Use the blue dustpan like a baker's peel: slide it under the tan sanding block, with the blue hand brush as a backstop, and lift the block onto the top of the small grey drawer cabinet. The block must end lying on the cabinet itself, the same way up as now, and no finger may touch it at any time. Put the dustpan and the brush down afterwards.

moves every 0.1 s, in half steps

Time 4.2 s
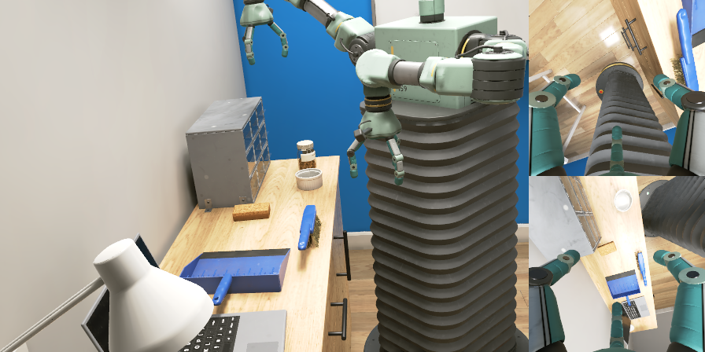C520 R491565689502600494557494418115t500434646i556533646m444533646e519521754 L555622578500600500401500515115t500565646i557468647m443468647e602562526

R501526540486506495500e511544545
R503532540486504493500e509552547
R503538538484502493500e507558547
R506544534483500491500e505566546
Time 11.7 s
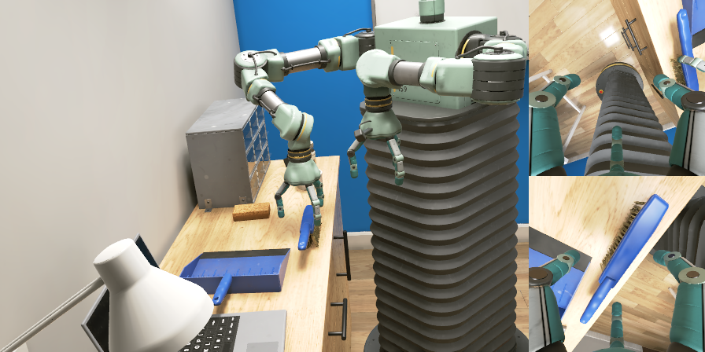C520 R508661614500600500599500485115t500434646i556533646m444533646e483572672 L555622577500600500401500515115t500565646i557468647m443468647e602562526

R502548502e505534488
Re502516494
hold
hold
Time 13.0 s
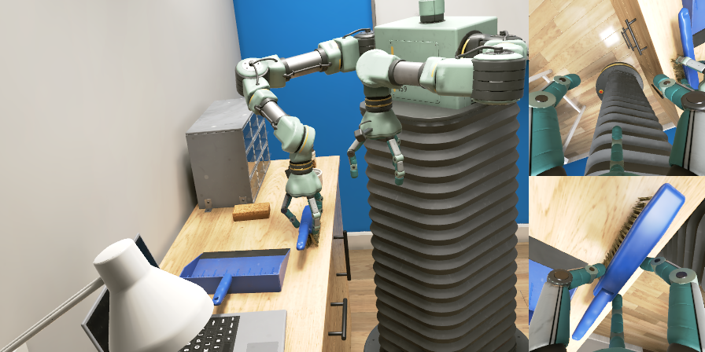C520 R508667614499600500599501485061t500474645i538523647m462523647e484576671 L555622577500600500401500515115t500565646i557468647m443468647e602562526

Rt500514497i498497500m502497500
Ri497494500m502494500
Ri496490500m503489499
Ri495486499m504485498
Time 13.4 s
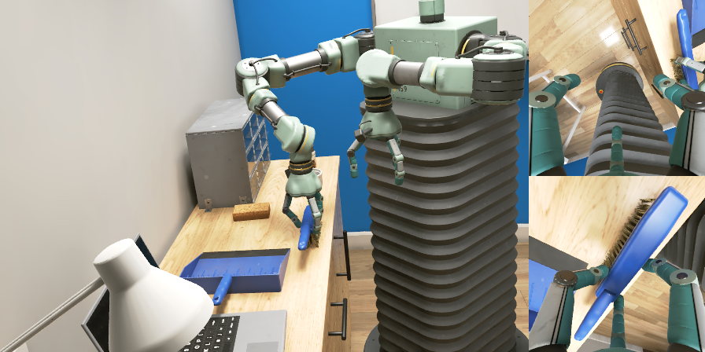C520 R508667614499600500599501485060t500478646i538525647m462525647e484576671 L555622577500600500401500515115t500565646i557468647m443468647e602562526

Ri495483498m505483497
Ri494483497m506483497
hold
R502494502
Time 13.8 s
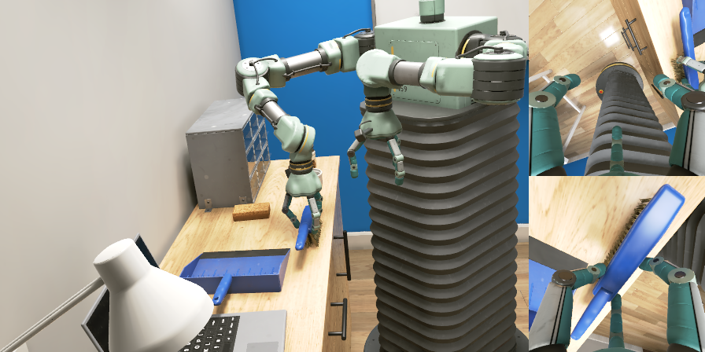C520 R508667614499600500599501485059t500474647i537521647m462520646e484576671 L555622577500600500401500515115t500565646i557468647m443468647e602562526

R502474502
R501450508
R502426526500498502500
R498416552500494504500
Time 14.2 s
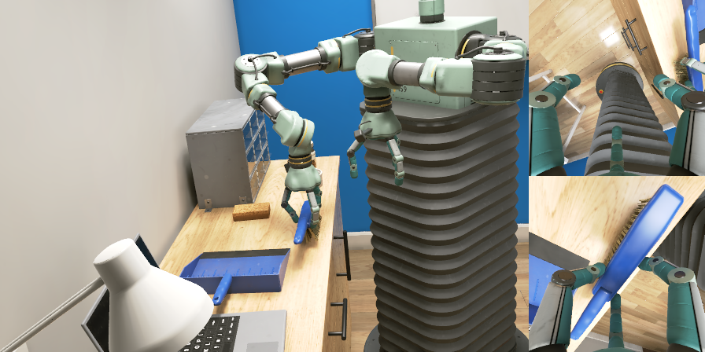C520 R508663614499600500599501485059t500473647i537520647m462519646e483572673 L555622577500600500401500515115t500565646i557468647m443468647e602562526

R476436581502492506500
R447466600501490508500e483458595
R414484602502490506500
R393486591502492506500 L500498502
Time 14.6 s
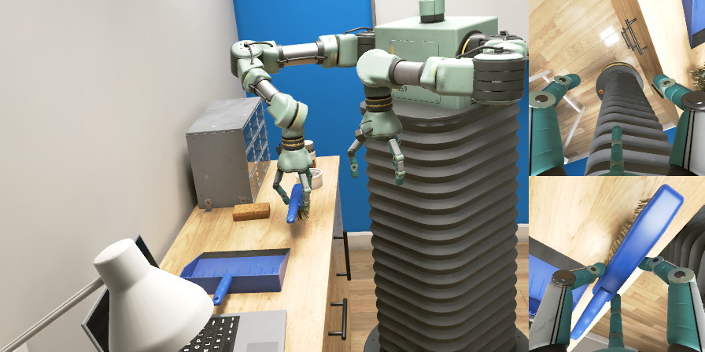C520 R502654628495600500599505490059t500473647i537520647m462519646e480564687 L555622577500600500401500515115t500565646i557468647m443468647e602562526

R378480575502494504500
R371472563500494504500
R366468555500496504500
R364464548500496504500
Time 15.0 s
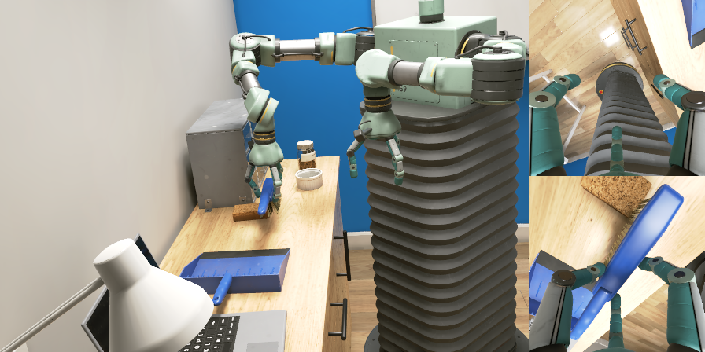C520 R482651640494600500600506493059t500473647i537520647m462519646e480561703 L555622577500600500401500515115t500565646i557468647m443468647e602562526

R362468544
R363476542502498504500e503492520
R367494539e500504504
R377514533
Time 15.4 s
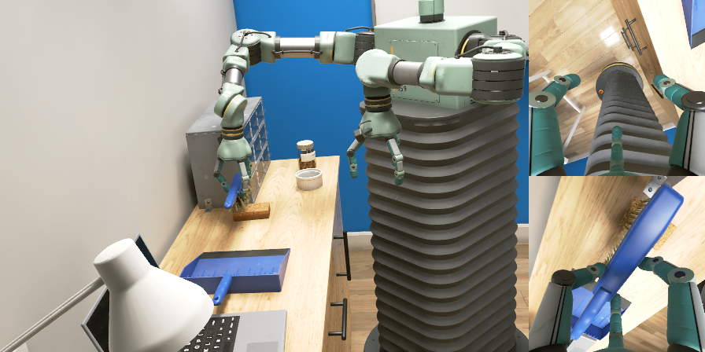C520 R460648647493600500600508494059t500473647i537520647m462519646e481560709 L555622578500600500401500515115t500565646i557468647m443468647e602562526

R408536523500498502500
R441548516
R471540508500498502500
hold
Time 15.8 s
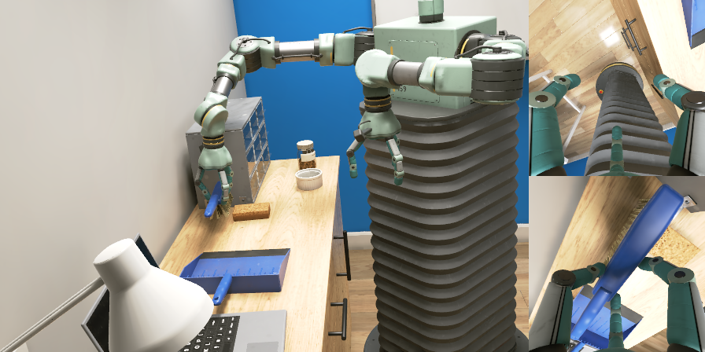C520 R447655650492600500600508495059t500473647i537520647m462519646e480565707 L554622577500600500401500515115t500565646i557468647m443468647e602562526

hold
hold
hold
hold
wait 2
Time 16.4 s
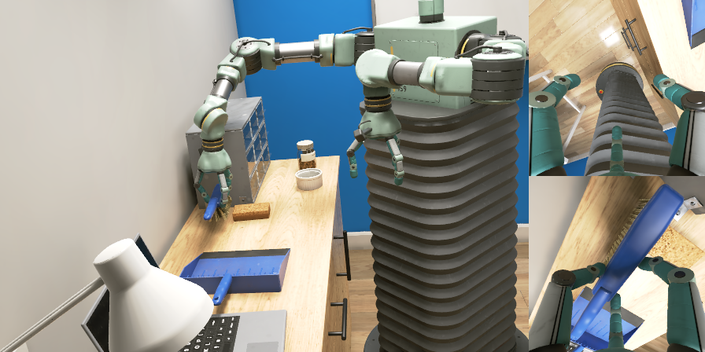C520 R446656650492600500600508496059t500473647i537520647m462519646e480566707 L555622578500600500401500515115t500565646i557468647m443468647e602562526

R504494498
R506494498
hold
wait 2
R504500500
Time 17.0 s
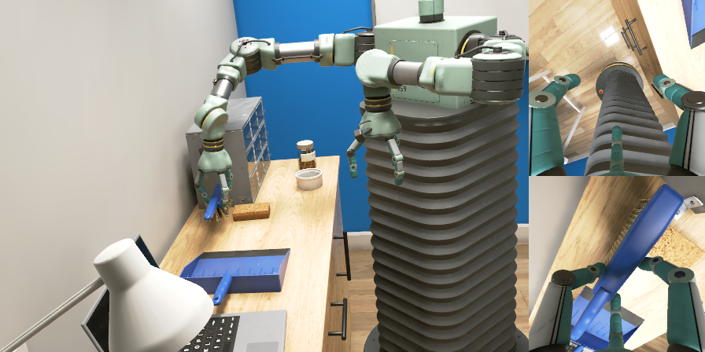C520 R447656650492600500600508496059t500473647i537520647m462519646e480566707 L555622578500600500401500515115t500565646i557468647m443468647e602562526

R506508500500500498500
R508522501500498496500
R510532503500498494500
R516534503498500494500
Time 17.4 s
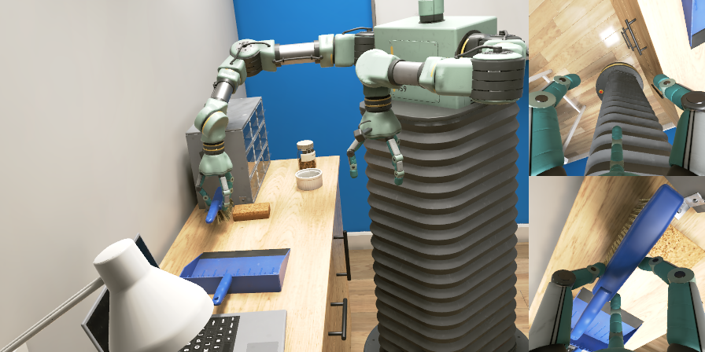C520 R447658650493600500600507496059t500473647i537520647m462519646e480568706 L555622578500600500401500515115t500565646i557468647m443468647e602562526

R524530504498504496500
R528518506498514498500
R531508510500522498500
R529500512500532500500
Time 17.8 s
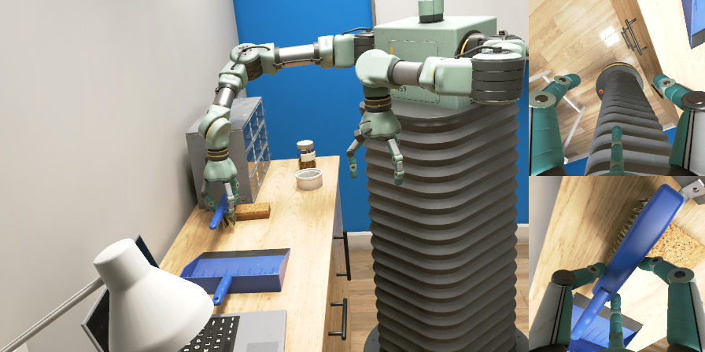C520 R451663651496600500599504491059t500473647i537520647m462519646e480570707 L555622578500600500401500515115t500565646i557468647m443468647e602562526

R529498514500536500500
R529496514500540500500
R529496512500542500500
R531494510500542500500
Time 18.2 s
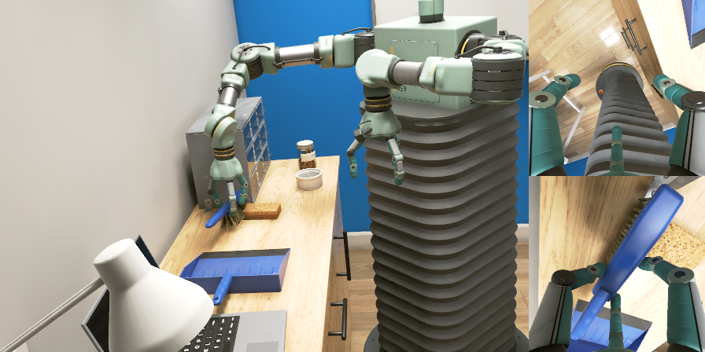C520 R455664653496600500596504473059t500473647i537520647m462519646e480570710 L555622578500600500401500515115t500565646i557468647m443468647e602562526

R534494506500542500500
R538494505500542500500
R540496501500542500500e500498498
R542496497500542500500
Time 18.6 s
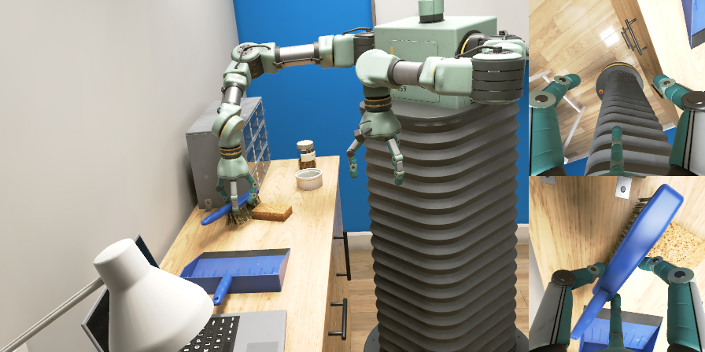C520 R460664654496600501586504449059t500473647i537520647m462519646e481570712 L555622578500600500401500515115t500565646i557468647m443468647e602562526

R545496489500540500500
R547496483502540498500
R550496476502536498500
R548494471500532500500
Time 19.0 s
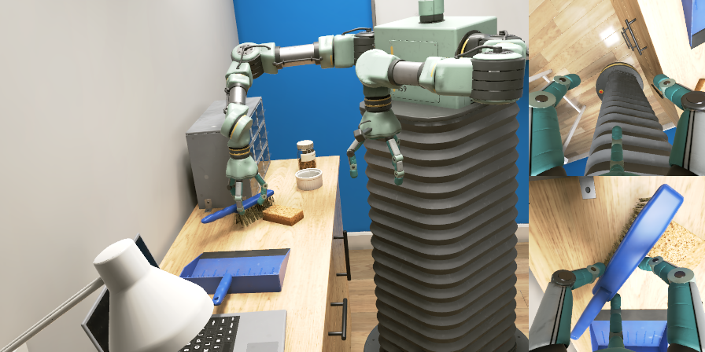C520 R467664651497600503573504431059t500473647i537520647m462519646e480571711 L555622578500600500401500515115t500565646i557468647m443468647e602562526

R546494467500526500500
R536492471500518500500
R526486480500512500500
R511474493
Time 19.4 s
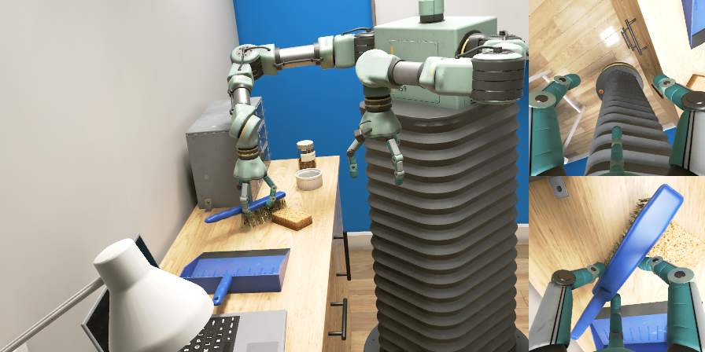C520 R473663647497600503564504423059t500473647i537520647m462519646e480571707 L555622577500600500401500515115t500565646i557468647m443468647e602562526

R502460504
R495448508
R495442508
R498446506
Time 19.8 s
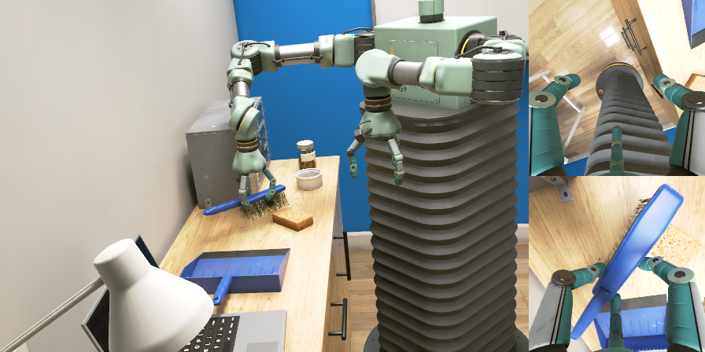C520 R472657647497600503563504422059t500473647i537520647m462519646e480568709 L555622578500600500401500515115t500565646i557468647m443468647e602562526

R500456504
hold
hold
hold
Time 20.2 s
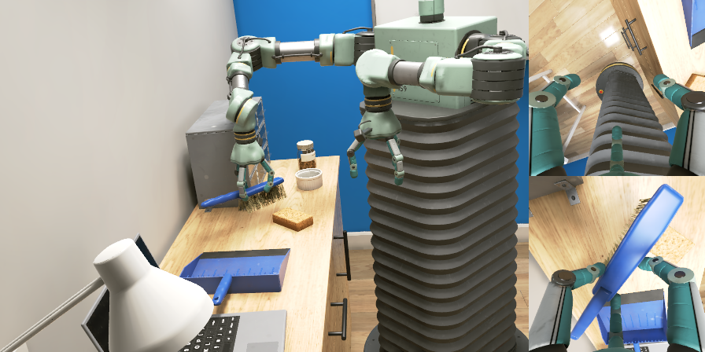C520 R472652648497600503563504422059t500473647i537520647m462519646e481565711 L555622577500600500401500515115t500565646i557468647m443468647e602562526

hold
R510474499
R521454493500498500500e502470494
R547442481500492500500
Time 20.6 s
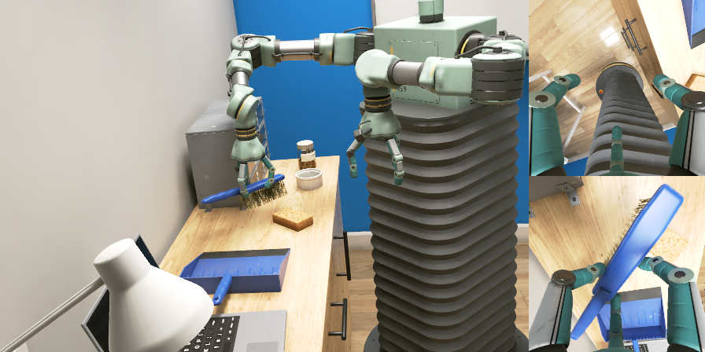C520 R473648647497600503563504423059t500473647i537520647m462519646e481563711 L555622578500600500401500515115t500565646i557468647m443468647e602562526

R577446467500486500500
R603464455500480500500
R618482446500476500500
R625500439500472500500
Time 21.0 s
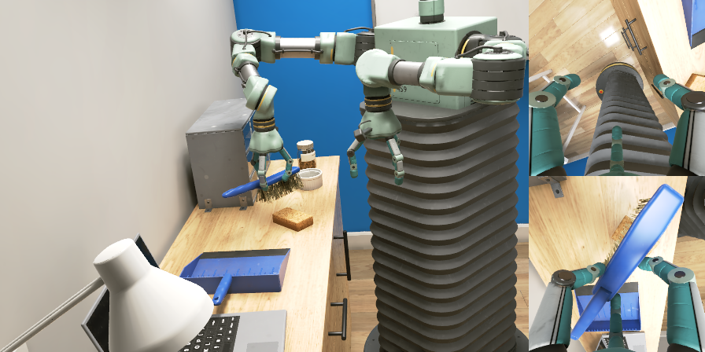C520 R489643640497600502571504430059t500473647i537520647m462519646e481559705 L555622578500600500401500515115t500565646i557468647m443468647e602562526

R625512433500470500500
R621520429500468498500e504514382
R618528422500466498500e511520370
R606530413500464498500e520522365
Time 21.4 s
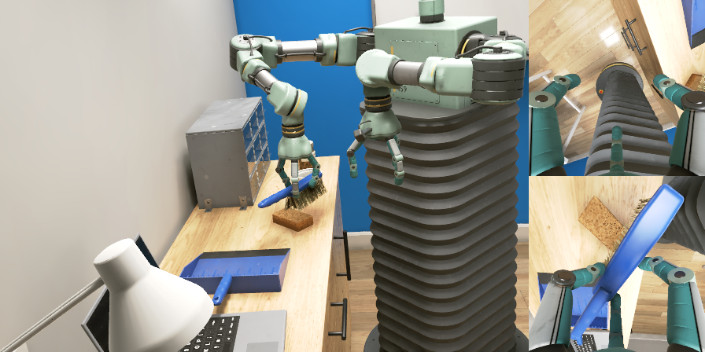C520 R507647628497600502583504444059t500473647i537520647m462519646e481561688 L555622577500600500401500515115t500565646i557468647m443468647e602562526

R593532402500460500500e528528364
R564530390498456500500e533528374
R533528382498454500500e538522384
R496530381498454498500
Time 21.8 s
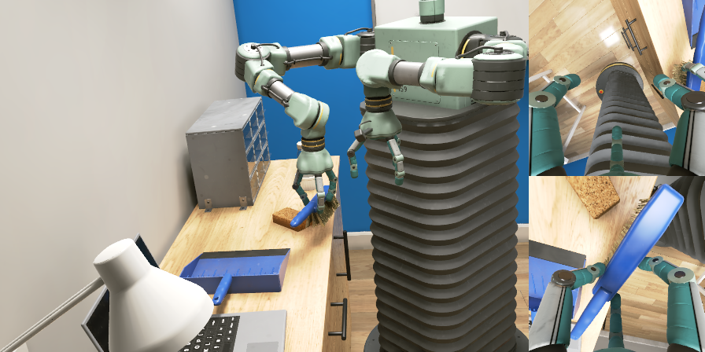C520 R516653610496600501594504465059t500473647i537520647m462519646e485565667 L555622577500600500401500515115t500565646i557468647m443468647e602562526

R468538387498458498500
R452548408500466500500
R451556430500474500500
R465556459498484500500
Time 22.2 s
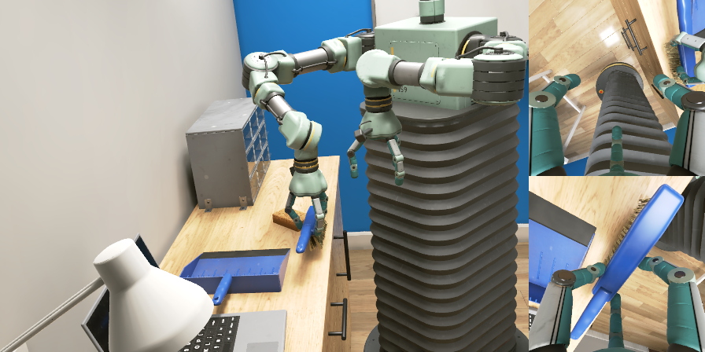C520 R509661595497600501598503483059t500473647i537520647m462519646e490570655 L555622577500600500401500515115t500565646i557468647m443468647e602562526

R477550478498490500500
R490532493
hold
hold
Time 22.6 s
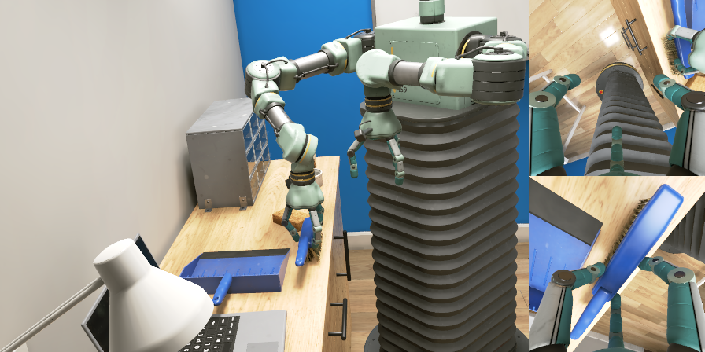C520 R507666593497600500599503486059t500473647i537520647m462519646e491575653 L555622577500600500401500515115t500565646i557468647m443468647e602562526

hold
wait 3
R500498504
hold
hold
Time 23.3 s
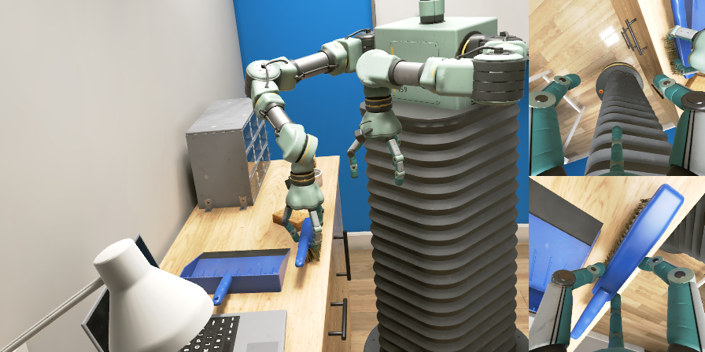C520 R507667593497600500599503486059t500473647i537520646m462519646e491575654 L555622577500600500401500515115t500565646i557468647m443468647e602563526

R500498504t500508497i500501500m500501500
Rt500500501i500500501m501500500
Rt500498500i501500500m499500500
Rt500496500i503499500m497499500
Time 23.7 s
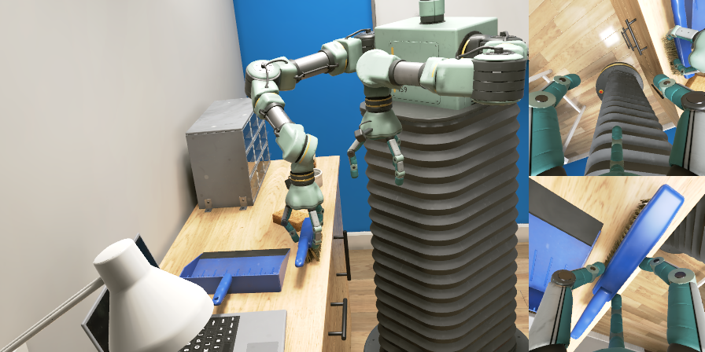C520 R507667593497600500599503486061t500472648i538522647m461521647e491575654 L555622577500600500401500515115t500565646i557468647m443468647e602563526

Rt500496499i504501500m496501500
Rt500489499i508504500m493504500
R502496504t500477499i513508500m487509500
R502492502t500473499i518511500m482512500
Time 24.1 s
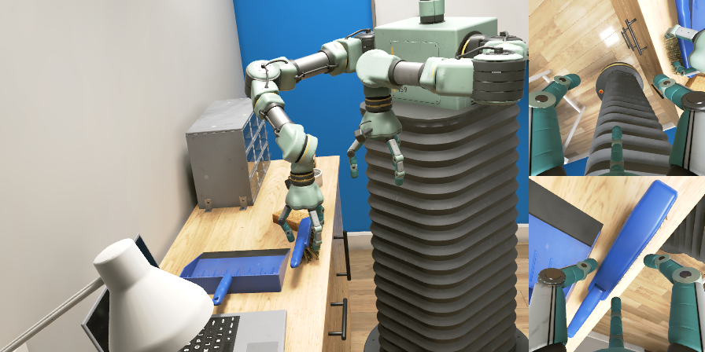C520 R507667594497600500599503486088t500454647i548527647m451526647e491575654 L555622577500600500401500515115t500565646i557468647m443468647e602563526

R502478502t500475500i519512500m482512500
R502460502t500484499i511507499m489507499
R504440502t500493499i503502499m497502499
R504426502t500498500i497499500m503499500
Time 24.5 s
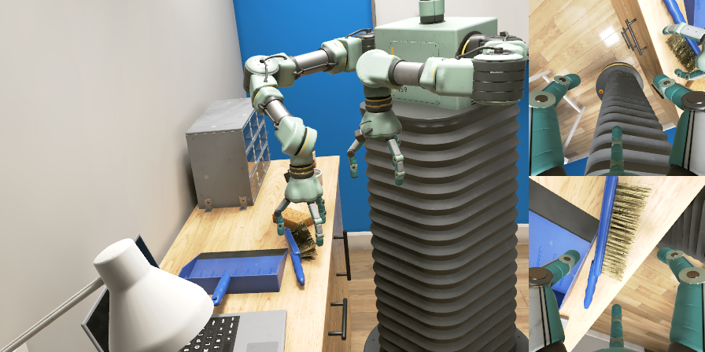C520 R507661594497600500599503486121t500434646i561535647m439535646e490572654 L555622577500600500401500515115t500565646i557468647m443468647e602563526

R504420502i496498500m505498500
R504422502
R502434502i498499500
R504450502
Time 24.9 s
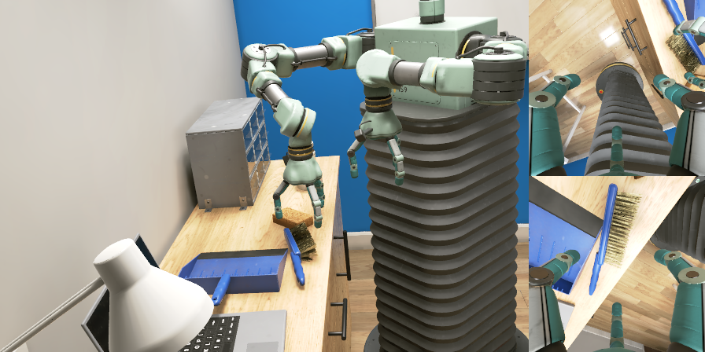C520 R508649594497600500599503486116t500434647i558533647m443533646e490564656 L555622577500600500401500515115t500565646i557468647m443468647e602563526

R502468502
hold
hold
hold
hold
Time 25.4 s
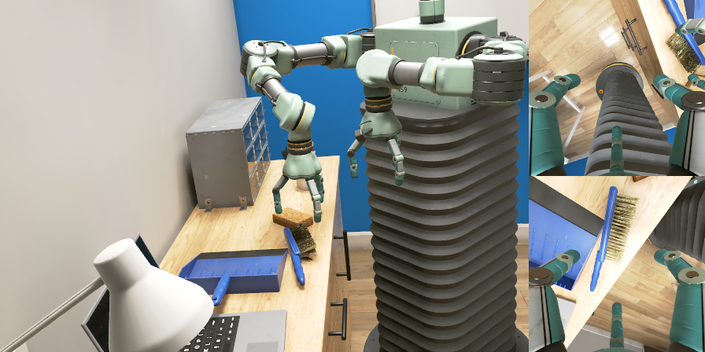C520 R508647593497600500599503486116t500434647i558533647m443533646e490562656 L555622577500600500401500515115t500565646i557468647m443468647e602563526

R499502490500494500500t500503500i497498500m504498500
R496504476500488500500t500510500i490494500m511494500
R495508462500484498500t500510500m511494500
R493510453500480498500t500508500i490494500m511494500
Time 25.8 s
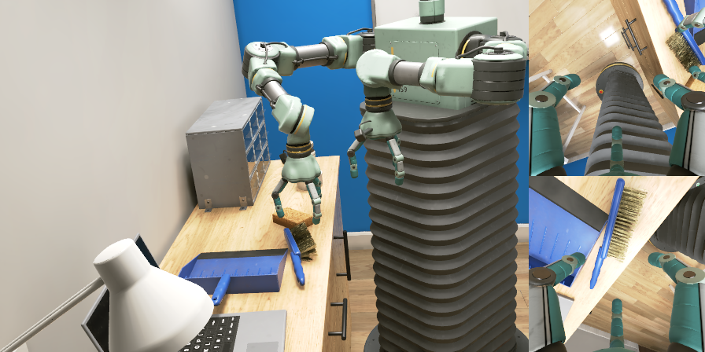C520 R507648589498600500600502492096t500443647i549528647m452528646e491563654 L555622577500600500401500515115t500565646i557468647m443468647e602563526

R494512449500480498500t500505500i490494500m511494500
R494514449500480498500t500504500i490494500m510494500
R494516449498480500500t500506500i490494500m510494500
R494518449498480500500t500507500i496498500m504497500
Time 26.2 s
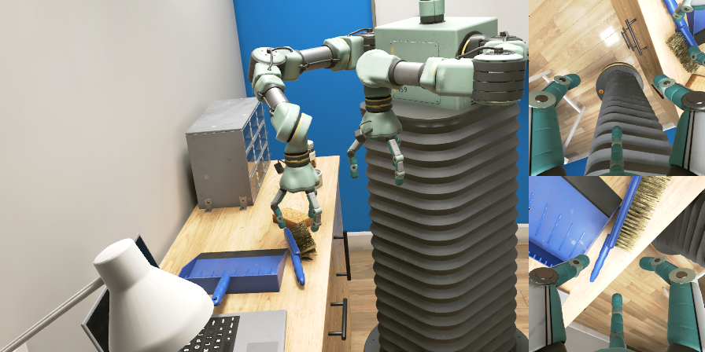C520 R505650581499600500600501503075t500449647i538522647m464521647e495566647 L555622577500600500401500515115t500565646i557468647m443468647e602563526

R493522451498482500500t500509500i495498500m504497500
R491524451500484498500t500504500i498499500m501499500
R493528453500486498500t500506499i489494498m510494498
R493532457500488498500t500503500i498498500m501499500
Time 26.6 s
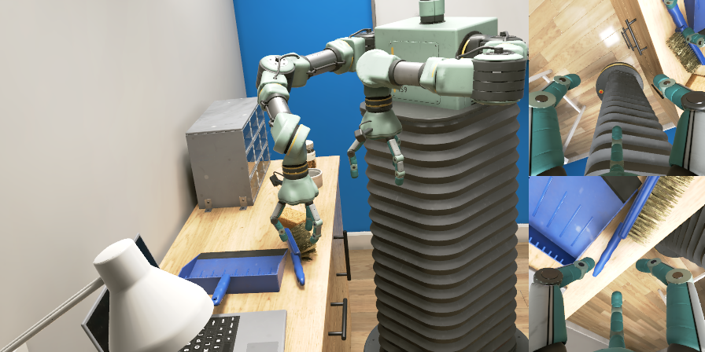C520 R504655573500600500599500512061t500457647i532518646m469518646e500571640 L555622577500600500401500515115t500565646i557468647m443468647e602562526

R495538464500490500500t500505500
R496544472498492500500t500508499i494496499m506497499
R497548480498494500500t500503500i501501500m498501500
R499550486
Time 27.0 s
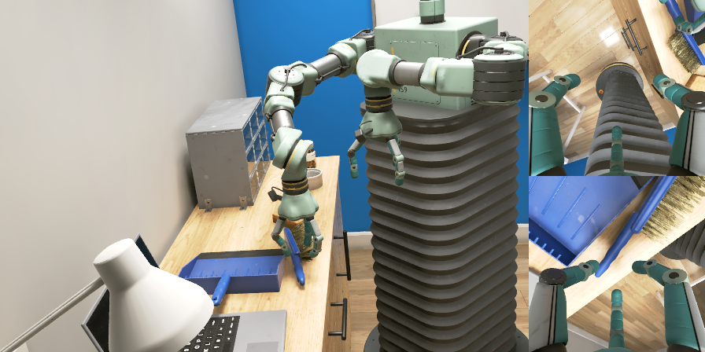C520 R503662568500600500599499516055t500463646i530517646m470517646e505577634 L555622577500600500401500515115t500565646i557468647m443468647e602562526

R498546494
R500544498500498502500
R500540500
R500538502
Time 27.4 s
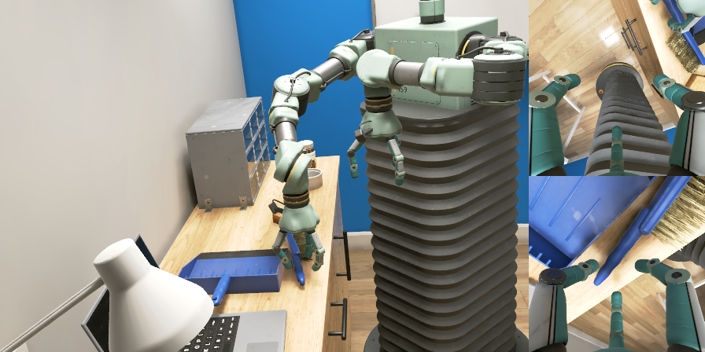C520 R503670566500600500598500517060t500462647i533519646m467519646e508584632 L555622577500600500401500515115t500565646i557468647m443468647e602562526

R502532504
R502528504
R502522504
R502520504
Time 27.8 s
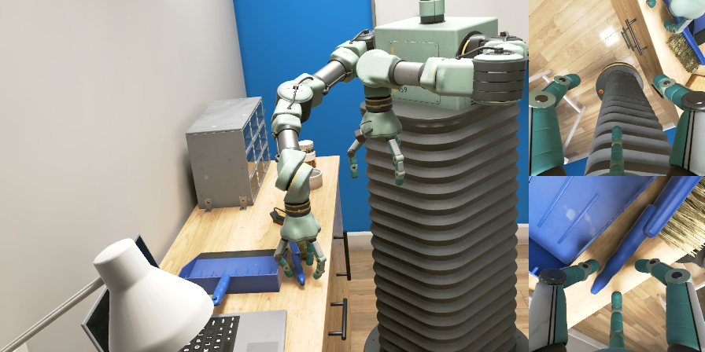C520 R503675566500600500598500517060t500462647i533519646m467519646e510587631 L555622577500600500401500515115t500565646i557468647m443468647e602562526

hold
hold
R500500504
hold
Rt500499500
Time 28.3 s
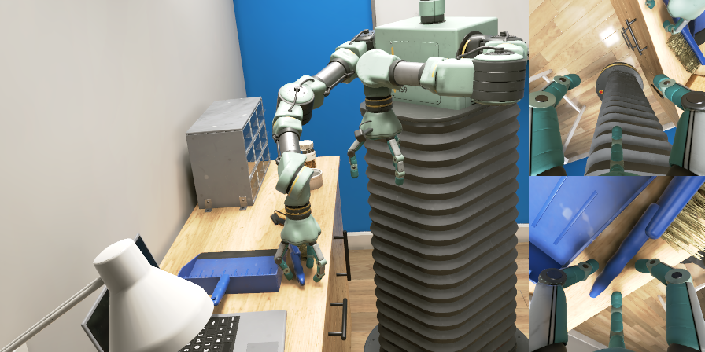C520 R503676566500600500598500518060t500462647i533519646m467519646e510589631 L555622577500600500401500515115t500565646i557468647m443468647e602562526

hold
Rt500511500
Rt500508503
Rt500518497
Rt500524490
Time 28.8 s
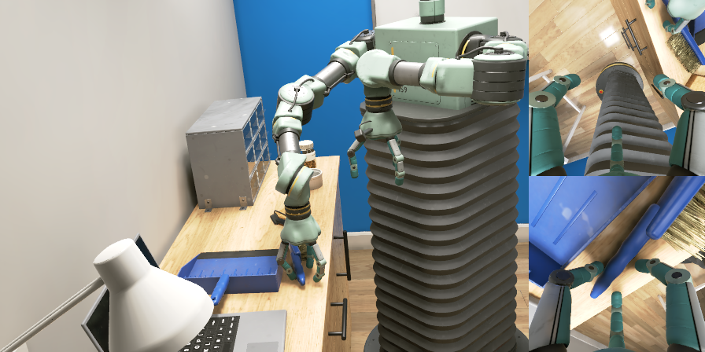C520 R503676566500600500598500517054t500471648i533519646m467519646e510589631 L555622577500600500401500515115t500565646i557468647m443468647e602562526

Rt500526487
Rt500524484
Rt500520485
Rt500517488i500496500m500496500
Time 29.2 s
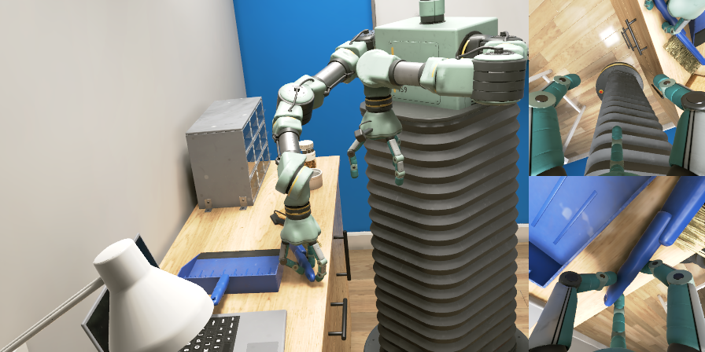C520 R503676566500600500598500518044t500493637i533524647m467525646e510589631 L555622577500600500401500515115t500565646i557468647m443468647e602562526

Rt500513491m500492500
Rt500511493i499492500
hold
Ri498492499
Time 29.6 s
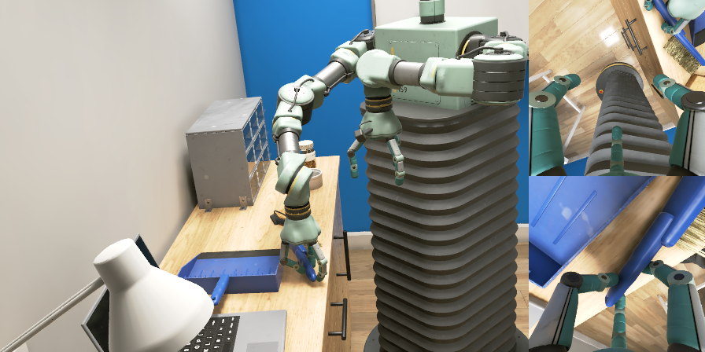C520 R503676566500600500598500518044t500494637i534525647m467526646e510589631 L555622577500600500401500515115t500565646i557468647m443468647e602562526

hold
hold
R502482504 L501496488500490498500t500491500i493504500m507504500
R502466504 L498494472498478494500i491505500m509505500
R502444506500498500500 L497492456499466492500i496502500m504502500
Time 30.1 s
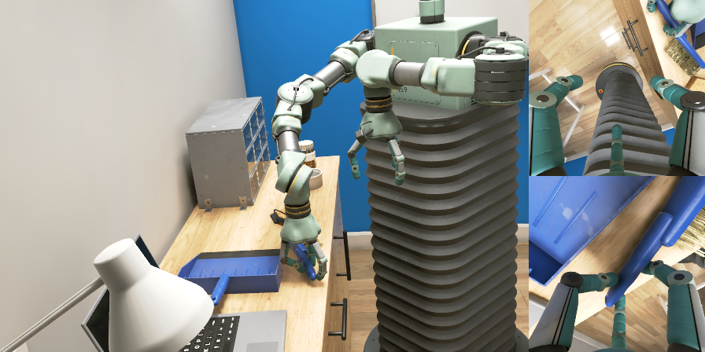C520 R503675566500600500598500517044t500494637i533525647m467526646e510588632 L555622575501600500401501511103t500559646i552470647m448470647e603562526

R504430506500496502500 L496490446499458488500t500499500i496502500m504502500
R507414511500492502500 L494492441501454488500t500501500
R511402515500488504500 L492492443501452486500t500500501
R516394523499480508500 L490494447503450486500t500501500
